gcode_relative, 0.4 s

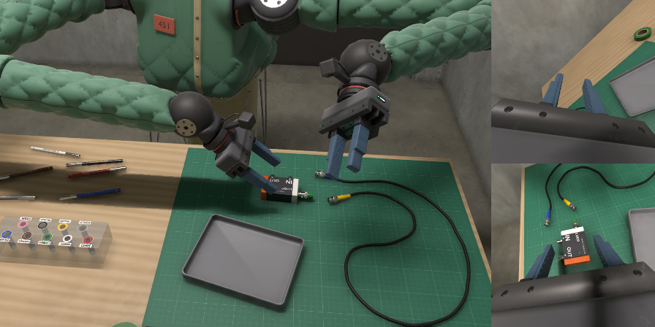R 535 353 56, -12 76 -64, 99 15 0, 70. L 666 491 232, 95 -1 -30, -24 -63 -74, 36. Camera 1206 494 725, -70 -21 -68, -28 96 0

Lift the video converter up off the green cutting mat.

T1 G91 G1 X-2.3 Y13.4 Z-25.6 A0.0 B0.1 C-0.2 S70.0
T2 G91 G1 X-0.2 Y-0.1 Z0.1
